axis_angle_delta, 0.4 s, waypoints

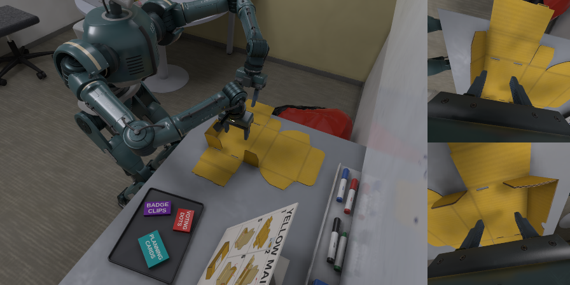R 515 -18 820, 1 25 -97, -100 1 -1, 67. L 483 136 847, 0 -19 -98, 100 -2 1, 50. Base. Camera 773 -712 1531, -31 62 -72, 88 47 3

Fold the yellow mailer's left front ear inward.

right position: -1.4 1.0 -6.5; rotation: 1.00 0.02 -0.01 6.0; gripper: 8.4
left position: -7.6 4.1 0.4; rotation: 1.00 0.02 0.01 7.9
base: 0.0 0.0 0.1
